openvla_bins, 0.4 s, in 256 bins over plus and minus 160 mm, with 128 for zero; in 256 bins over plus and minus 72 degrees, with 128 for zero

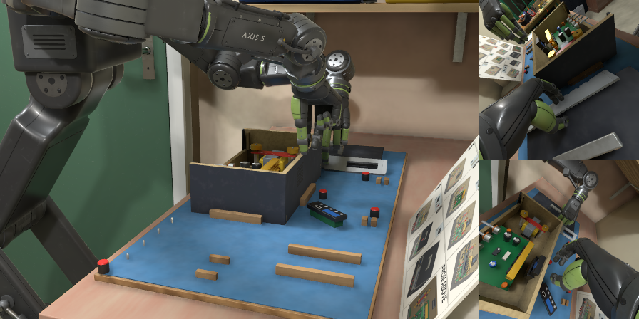R 124 -28 968, 1 96 29, 42 -27 87, 24, tips 15 28 124, 24 66 126, 7 66 125, -10 40 66, -21 39 60. L 198 -9 1240, 0 96 29, 28 -28 92, 34, tips 15 -23 124, 24 -72 125, 6 -72 125, -10 -40 66, -21 -39 60. Base. Camera 390, -1 -96 -29

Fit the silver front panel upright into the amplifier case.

128 128 128 128 128 128 64 128 128 128 128 128 128 128 128 128 128 128 128 128 128 128 128 128 127 128 129 128 72 128 123 127 128 130 128 128 131 128 129 128 127 128 128 126 128 128 128
